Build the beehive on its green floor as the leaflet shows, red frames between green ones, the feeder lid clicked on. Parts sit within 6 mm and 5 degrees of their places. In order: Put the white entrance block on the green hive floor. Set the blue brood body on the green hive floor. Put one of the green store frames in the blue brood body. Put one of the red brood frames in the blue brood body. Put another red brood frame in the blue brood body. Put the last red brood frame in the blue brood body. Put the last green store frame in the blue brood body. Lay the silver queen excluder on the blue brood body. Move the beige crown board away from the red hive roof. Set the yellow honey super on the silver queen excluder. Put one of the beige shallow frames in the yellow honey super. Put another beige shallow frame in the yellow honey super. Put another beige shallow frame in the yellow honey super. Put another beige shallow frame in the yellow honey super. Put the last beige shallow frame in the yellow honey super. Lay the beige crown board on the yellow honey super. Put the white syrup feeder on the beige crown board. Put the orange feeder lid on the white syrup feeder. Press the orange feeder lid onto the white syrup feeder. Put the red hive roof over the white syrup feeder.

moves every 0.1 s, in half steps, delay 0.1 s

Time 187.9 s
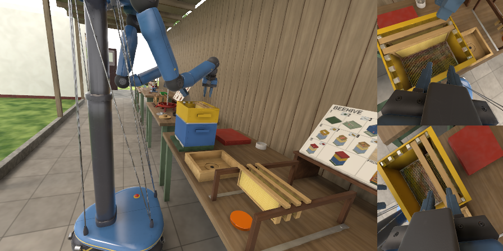C517 R536536554502591541600501493028e481515480 L499540562562576482473499404036e393523545

R542498387500564502500 L509498517500494500500
R540502387500564500500 L507500517500494500500
R540508383500564500500 L507500517500494500500
R541512379500564500500 L505498516500494500500
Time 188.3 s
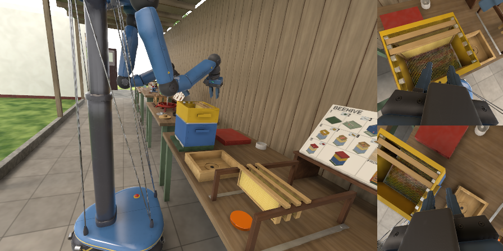C517 R545535529521591536585501447028e475520468 L502540565563576485478499402036e396524545

R539518377498564500500 L503498516500494500500
R537522375498564500500 L501500516500494500500
R535524373500564500500 L499500514500494500500
R533528372500562500500 L499500514500494500500
